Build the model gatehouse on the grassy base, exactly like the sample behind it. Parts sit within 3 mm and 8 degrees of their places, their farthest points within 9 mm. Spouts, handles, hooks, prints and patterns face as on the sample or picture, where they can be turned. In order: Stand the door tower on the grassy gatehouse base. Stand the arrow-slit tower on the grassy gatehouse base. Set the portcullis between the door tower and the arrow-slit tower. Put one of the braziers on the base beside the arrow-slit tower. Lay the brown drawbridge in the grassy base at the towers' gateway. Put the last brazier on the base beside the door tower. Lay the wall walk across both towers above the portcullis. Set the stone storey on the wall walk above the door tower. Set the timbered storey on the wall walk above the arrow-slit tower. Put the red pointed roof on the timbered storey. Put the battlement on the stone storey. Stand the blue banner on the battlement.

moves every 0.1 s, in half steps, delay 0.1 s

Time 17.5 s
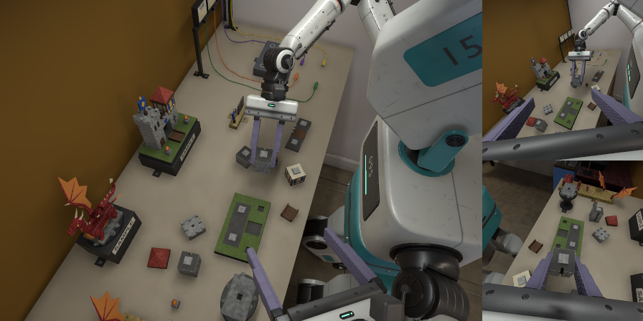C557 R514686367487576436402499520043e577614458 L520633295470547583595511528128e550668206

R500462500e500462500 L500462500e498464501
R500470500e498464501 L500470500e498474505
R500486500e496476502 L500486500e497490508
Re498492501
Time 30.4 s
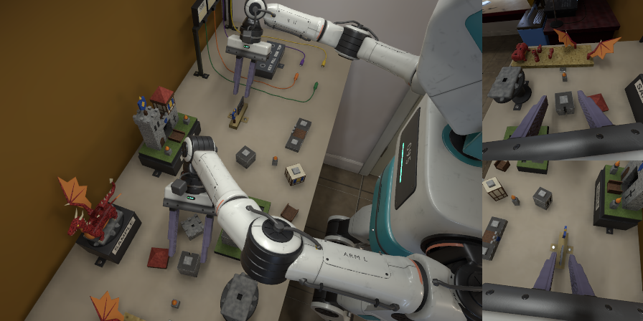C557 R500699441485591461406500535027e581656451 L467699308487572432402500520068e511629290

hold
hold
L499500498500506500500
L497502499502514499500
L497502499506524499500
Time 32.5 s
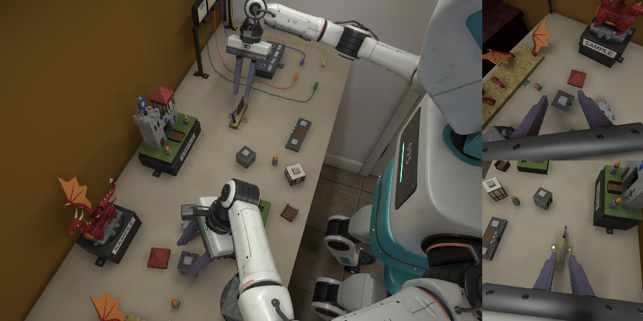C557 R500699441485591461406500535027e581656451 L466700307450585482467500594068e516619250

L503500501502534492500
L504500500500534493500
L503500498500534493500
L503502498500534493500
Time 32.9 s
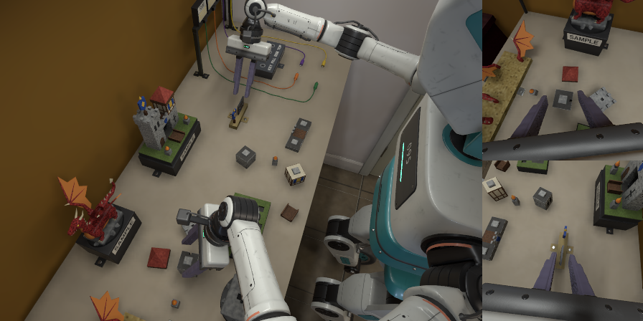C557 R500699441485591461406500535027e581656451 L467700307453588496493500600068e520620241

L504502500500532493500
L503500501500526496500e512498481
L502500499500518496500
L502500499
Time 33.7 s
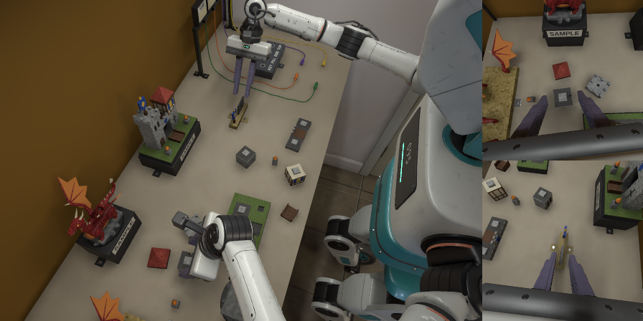C557 R500699441485591461406500535027e581656451 L467700307458590509520500598068e524621234

Le498518497
Le496540493
Le498542489
Le497542495
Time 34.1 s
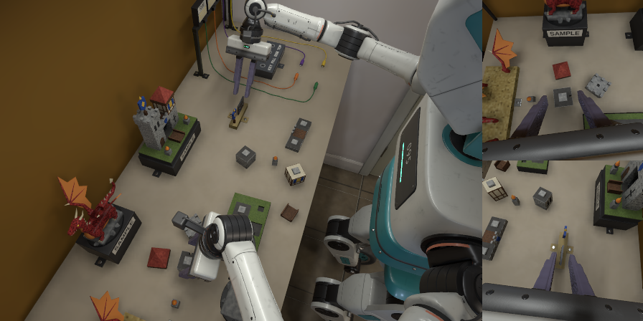C557 R500699441485591461406500535027e581656451 L468700307458591508520500598068e523625233

Le499542491
Le498544497
Re500502500 Le499542498
Le497538499
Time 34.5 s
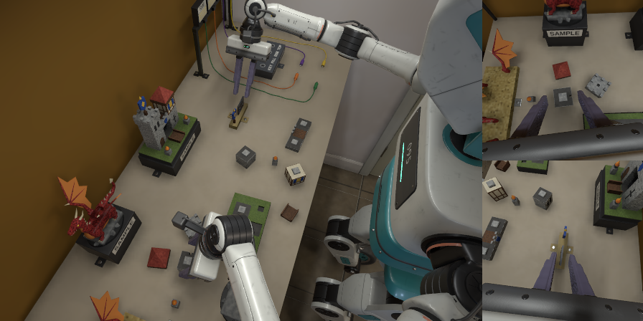C557 R500699441485591461406500535027e581656451 L468700307458591509520500598068e523634231

Re500500500 Le500532500
hold
hold
hold
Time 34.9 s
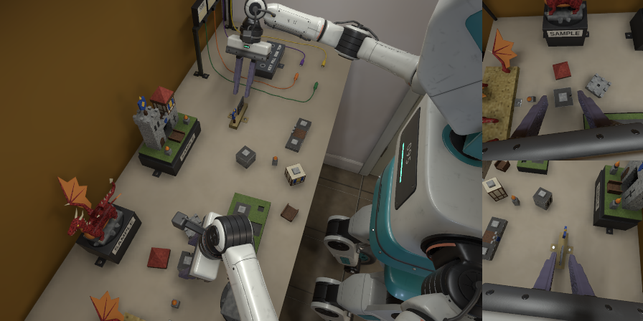C557 R500699441485591461406500535027e581656451 L467700307458591508520500598068e523641231

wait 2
Le499516503
Le501536502
Le502544503
Le501542506
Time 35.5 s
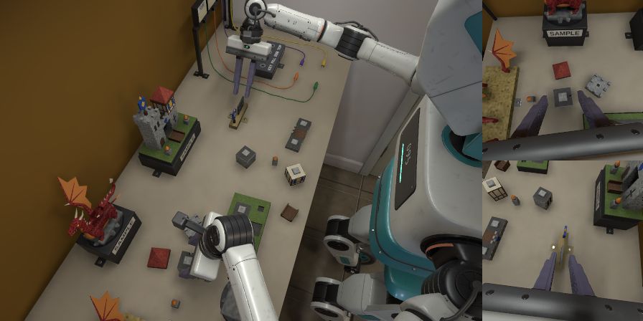C557 R500699441485591461406500535027e581656451 L468700307458591508520500598068e523644231

Le501542509
Le502542511
Le503544512
Le504544514
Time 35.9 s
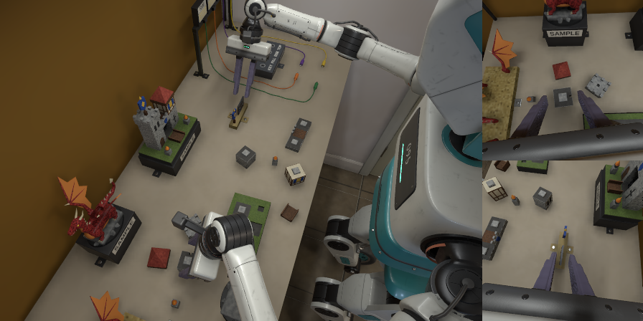C557 R500699441485591461406500535027e581656451 L467700307458591509520500598068e523654233

Le504538511
hold
hold
hold
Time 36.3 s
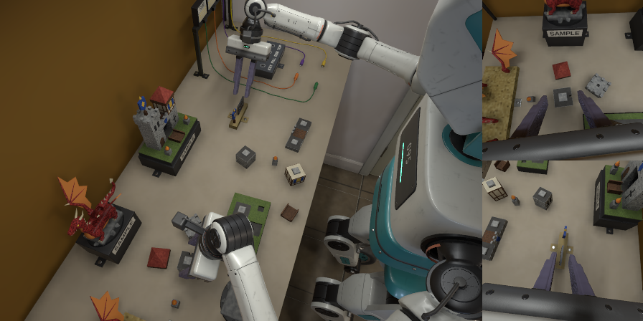C557 R500699441485591461406500535027e581656451 L467700307458591509520500598068e524661235

L500500500500508500500
L498500501500518500500
L497500499501526502500
L497500502502534503500
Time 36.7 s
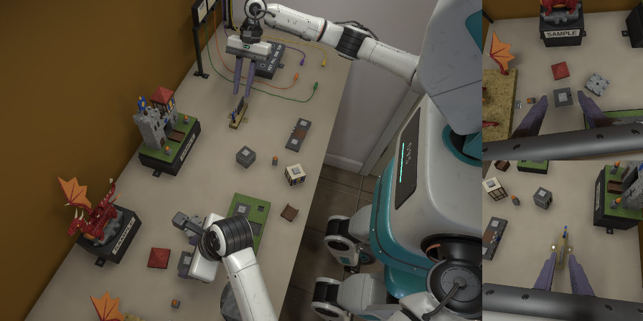C557 R500699441485591461406500535027e581656451 L467700307459590511526500596068e525660234

L497500502503538505500
L497500502502538503500
L497500499502536503500
L498500501502536503500
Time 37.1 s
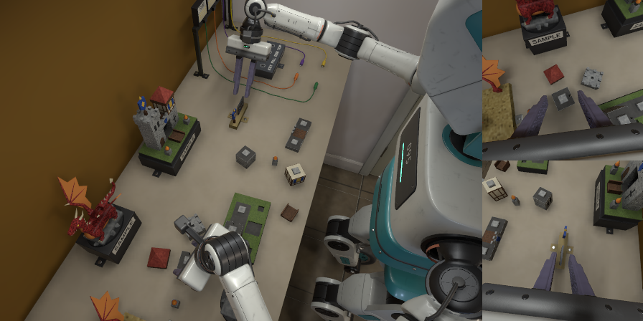C557 R500699441485591461406500535027e581656451 L467700307461589523551500586068e528659228

L498498501502538503500
L498498501504538502500
L498500501504538502500
L500500500504538502500
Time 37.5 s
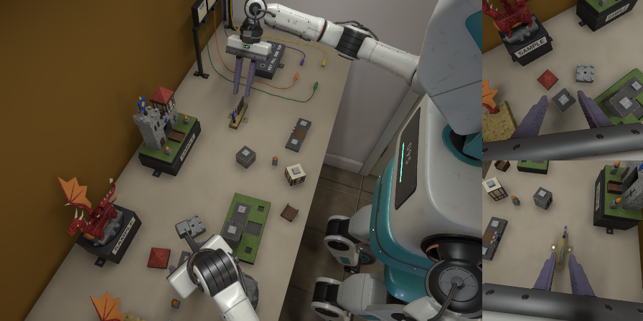C557 R500699441485591461406500535027e581656451 L466700307467588535573500568068e531658225

L500500500504538502500
L500500500504536502500
L500500500504536502500
L500500500504538502500
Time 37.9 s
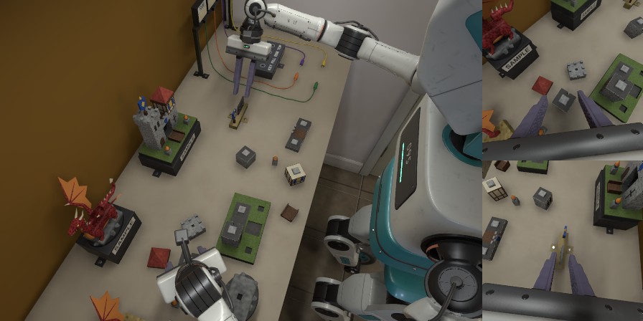C557 R500699441485591461406500535027e581656451 L466700307477586546589500545068e532658224

L500500500504538502500
L502500499503538501500
L502500499503538501500
L501500497504538500500
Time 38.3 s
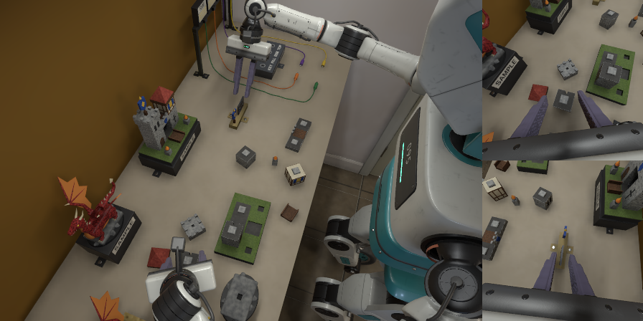C557 R500699441485591461406500535027e581656451 L466700307491584553598500517068e530659226

L502500496504538500500
L502500496503536501500
L501500497503528501500
L502500499503520501500
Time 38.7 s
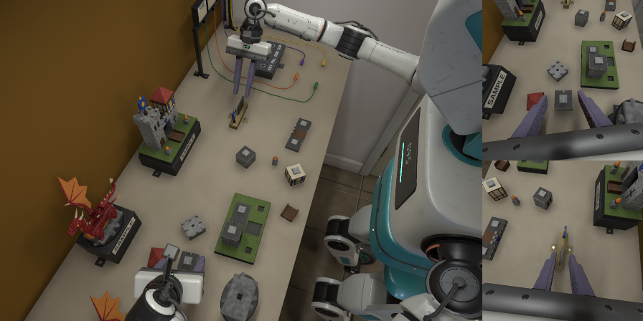C557 R500699441485591461406500535027e581656451 L467700307506583556599500489068e526660232

L502500499500510500500
hold
L499500498500500500500
hold
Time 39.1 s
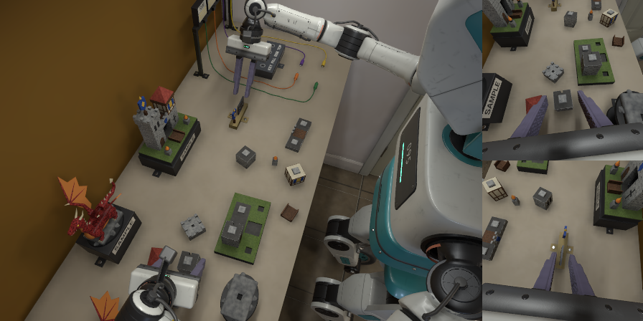C557 R500699441485591461406500535027e581656451 L467700306512582556598500480068e524660235

hold
L499512503
L501526506
L502544511
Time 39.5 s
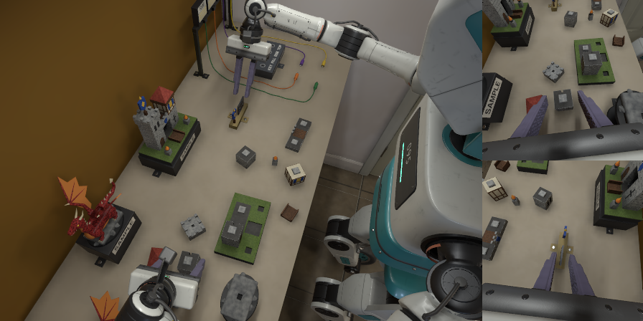C557 R500699441485591461406500535027e581656451 L467700306512582556598500480068e524660235

L501552513
L503544512
L503530510
L500516504498500501500
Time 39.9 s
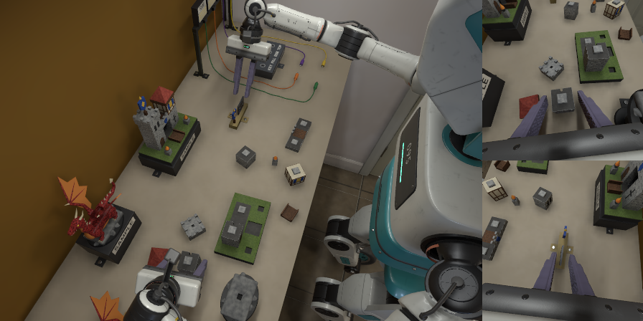C557 R500699441485591461406500535027e581656451 L467710309512582556598500480068e525664236

L498506501
hold
L502500499500500500460
L502500499500500500460
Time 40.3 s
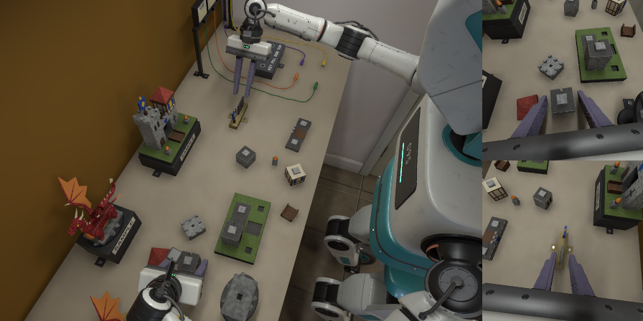C557 R500699441485591461406500535027e581656451 L467712310512582556598500479068e525664236

L500500500500500500460
hold
hold
L500500500500500500460
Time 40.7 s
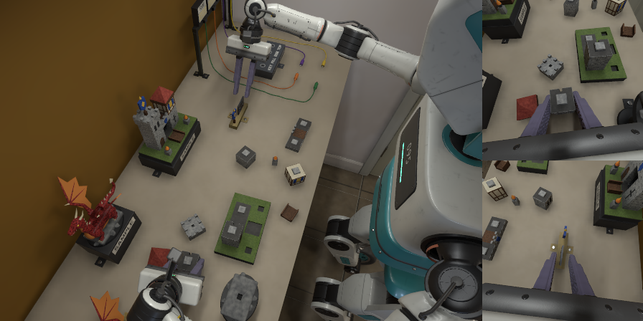C557 R500699441485591461406500535027e581656451 L467712309512582556598500479044e525665236

L500500500500500500490
L500500500500500500490
L500500500500500500490
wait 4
L500486500
L500470500500498500500
L501448506500490500500
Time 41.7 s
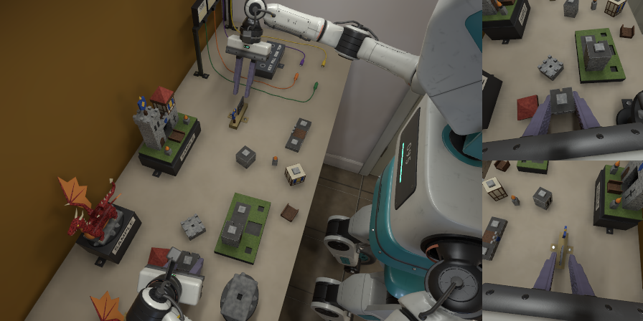C557 R500699441485591461406500535027e581656451 L467710309512582556598500480044e525664236

L503436512500480500500
L500446516500472500500
L501466518502466499500
L505484520502462499500
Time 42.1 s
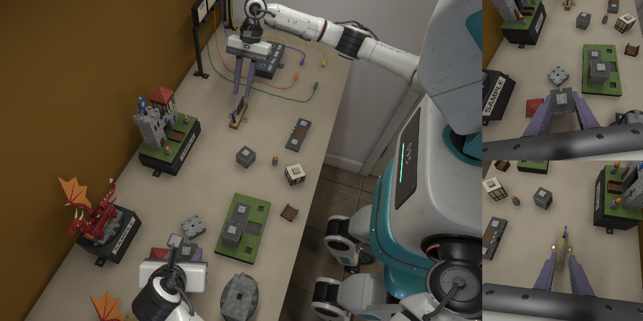C557 R500699441485591461406500535027e581656451 L468699312502583556600500497044e526661233

L505492520502462499500
L504494519502464499500
L504496519500464500500
L503498517500462500500
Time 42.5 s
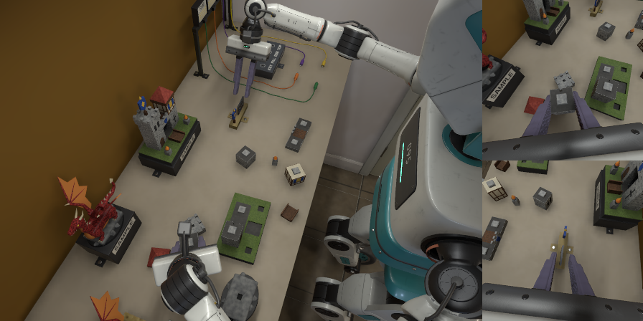C557 R500699441485591461406500535027e581656451 L468697316486582555597500525044e529660228

L503496517500462500500
L503496517500462500500
L504496519502462499500
L504496519502462499500
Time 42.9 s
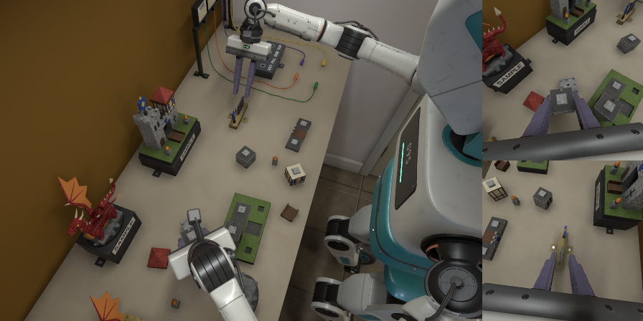C557 R500699441485591461406500535027e581656451 L469697320471582549586500552044e530660227

L505496516500462500500
L505496516500462500500
L505496516500462500500
L505498513500462500500
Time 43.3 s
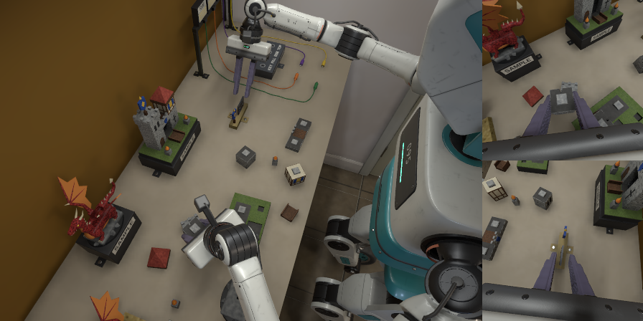C557 R500699441485591461406500535027e581656451 L470696324458582539567500574044e527662231

L506498515500462500500
L506496515500462500500
L506496515500462500500
L508498514500462500500
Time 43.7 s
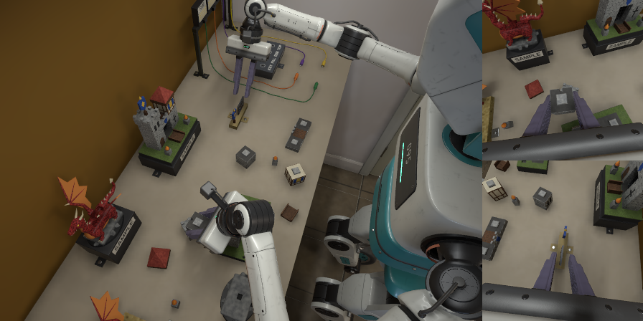C557 R500699441485591461406500535027e581656451 L471696327448582525543500590044e523664240

L508498514500462500500
L508496514500462500500e477498555
L508496514500464500500e475480552
L508496514500464500500e475468547
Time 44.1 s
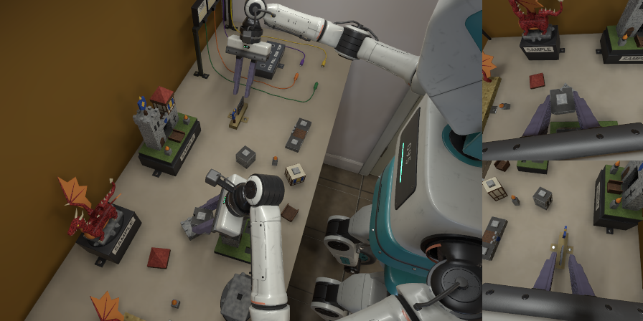C557 R500699441485591461406500535027e581656451 L473695330443582509516500599044e518665252

L510496513500462500500e476462554
L511496514500462500500e479460554
L511498514500462500500e481460555
L511498514502462499500e485458553
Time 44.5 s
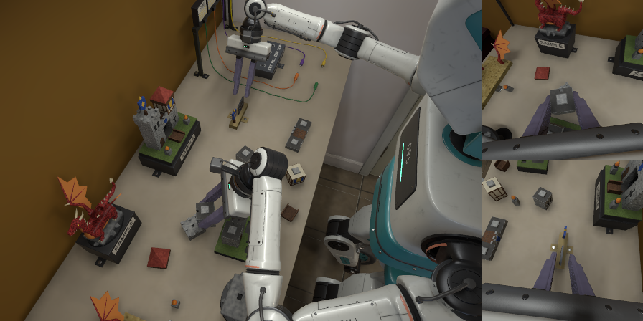C557 R500699441485591461406500535027e581656451 L475694333443582492487500599044e512658264

L513496513502462499500e489458555
L513494513500464500500e492458553
L513496513500464500500e496460556
L514498515500462500500e500460558
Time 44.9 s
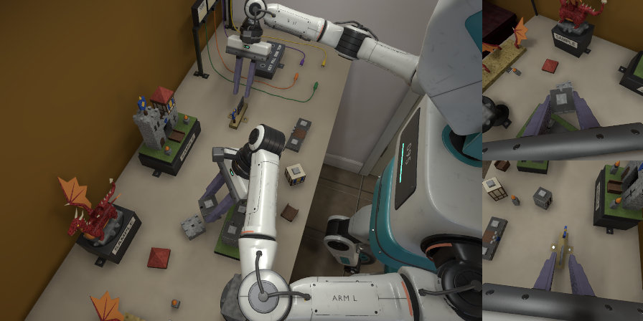C557 R500699441485591461406500535027e581656451 L478694336448582477460500591044e510649276

L514498515500462500500e503460552
L514496515500464500500e505462553
Re498500501 L514496515500464500500e509464550
L514496515501462502500e512462551
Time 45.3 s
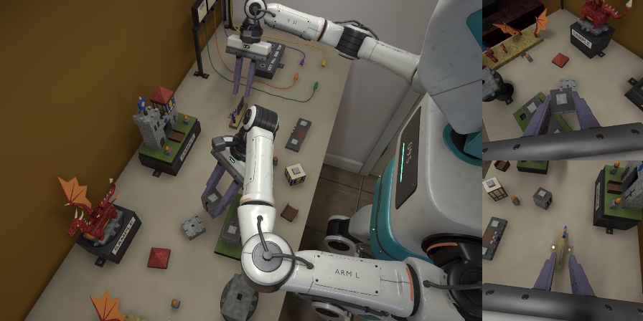C557 R500699441485591461406500535027e581655451 L481693339457582462435501576044e510640288

L515496517501462502500e514468552
L518500515502464499500e516468546
L524504514502464499500e517474548
L532510511500464500500e517484541
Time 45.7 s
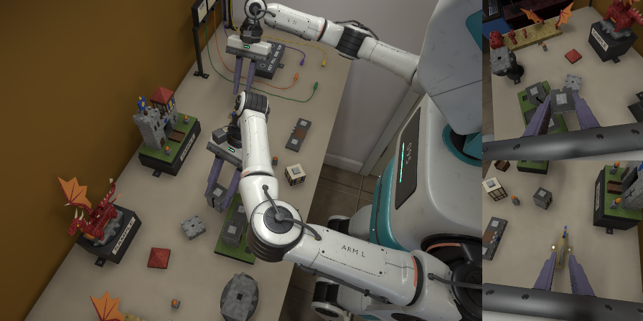C557 R500699441485591461406500535027e581655452 L484693342469582452416500554044e513633299

L540520509500464500500e517486536
L549532501501472502500e510486522
L557540494501480502500e505488509
L548534490500490500500e503488505
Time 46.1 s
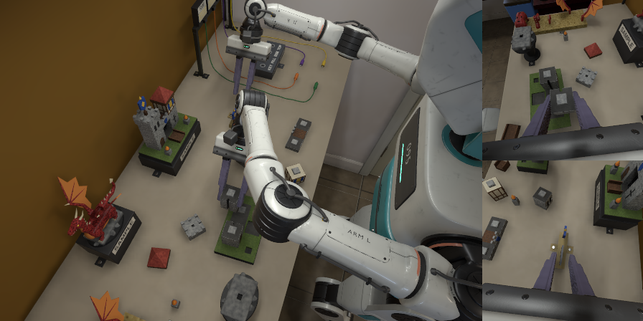C557 R500699441485591461406500535027e581656451 L494699344481582446406499533044e517629307

L530522492e503486505
L514512496e502490499
hold
hold
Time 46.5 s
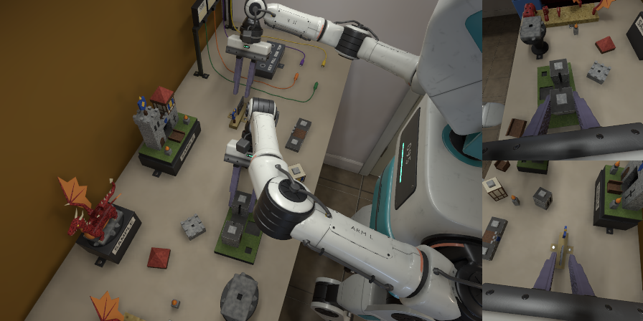C557 R500699441485591461406500535027e581656451 L500704342482582445405500530044e517627307

L500498500
L500500500500498500500
L500504500
L499508503e504496507
L499510503e506492510
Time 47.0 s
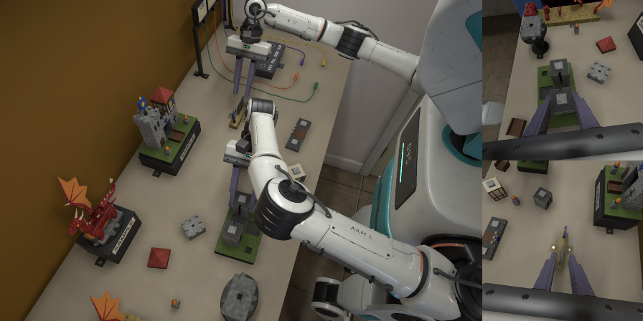C557 R500699441485591461406500535027e581656451 L500704342483582445404500529044e517627307

L501510502e505492509
L500512500e502500508
L499514498
L500518500
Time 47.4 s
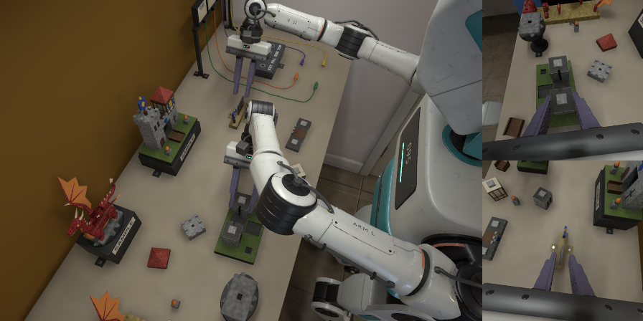C557 R500699441485591461406500535027e581655451 L499706343483582445404500529044e518626309

L500520500
L500520500
hold
hold
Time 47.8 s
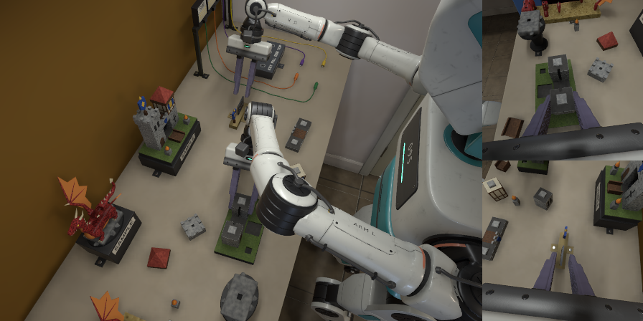C557 R500699441485591461406500535027e581655451 L499707343483582445404500529044e518627309

hold
R497508499 L500510500
R497518495 L500502500500500500514
R496530489 L500500500
R495534487500498500500 L500498500
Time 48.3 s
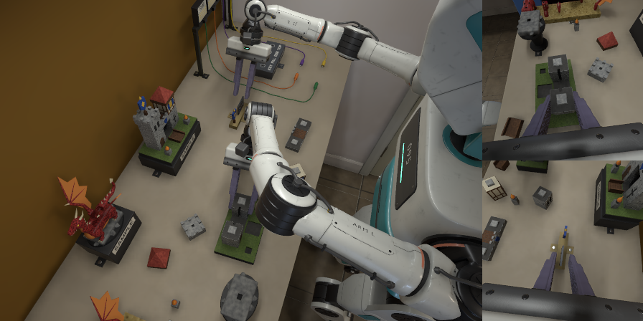C557 R500701441485591461406500535027e581657451 L499707343483582445404500529044e518626309

R496530489 L502486503
R498520492498500501472 L503472505e507478508
R501510497 L503450505500502500500e512456505
R500504500 L499434498498508501482e515440498
